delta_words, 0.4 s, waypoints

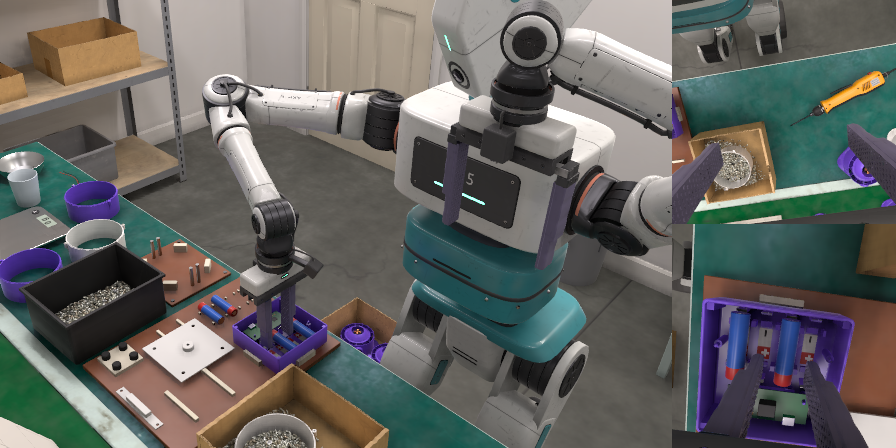R -90 883 984, 0 100 1, -68 1 -73, 42. L 216 480 730, 0 100 0, 72 0 -69, 128. Base. Camera 928, 1 54 84, 100 -3 0

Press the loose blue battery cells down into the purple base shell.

R right 11 up 18 away 1 tipaway 0 B500500500
